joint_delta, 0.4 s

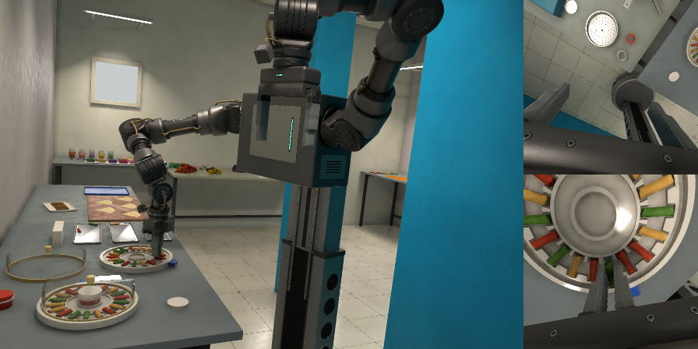R joints 74 39 -111 119 -68 -26 48, 372 -257 48, 0 0 -100, -88 -48 0, 10. L joints 148 39 -139 97 -81 40 132, 489 404 486, 0 0 -100, 0 -100 0, 110. Torso joints 851. Base. Camera 1010 930 509, -67 -74 -13, -75 66 9

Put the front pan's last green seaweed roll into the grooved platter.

R499496501498501500501499 B500500500
